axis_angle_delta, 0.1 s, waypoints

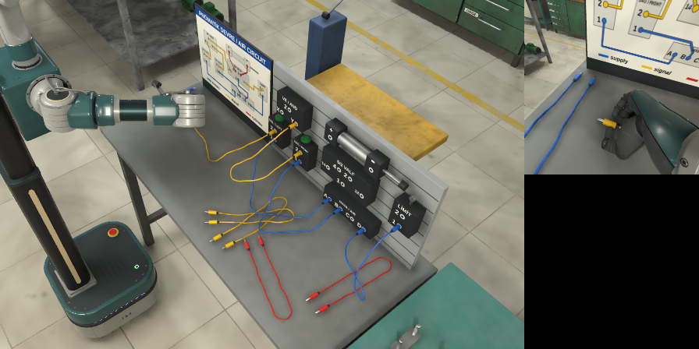R 517 20 6, 4 43 -90, 100 -7 0, 10, tips 18 29 106, 18 65 107, 6 43 74, -10 40 66, -21 39 60. Base. Camera -134 -1315 1277, 41 53 -74, 79 -61 0

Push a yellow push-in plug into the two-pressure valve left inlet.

position: 0.0 0.0 -0.6; rotation: 0.57 0.68 0.47 0.4; gripper: 1.1; thumb: 0.0 0.0 0.0; index: 0.0 0.0 0.0; middle: 0.0 0.0 -0.1; ring: 0.0 0.0 -0.1; little: 0.0 0.1 -0.1
base: 0.0 0.0 0.0
